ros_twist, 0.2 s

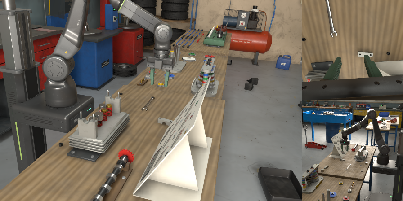R 515 77 987, 0 -1 -100, 100 1 0, 53. Base. Camera 797 -1052 1400, -25 88 -40, 96 29 5

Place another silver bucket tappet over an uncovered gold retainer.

twist: {linear: {x: 0.122, y: 0.210, z: -0.052}, angular: {x: 0.00, y: 0.00, z: 0.00}}
gripper: {position: 0.053}
cmd_vel: {linear: {x: 0.000, y: 0.000}, angular: {z: 0.00}}
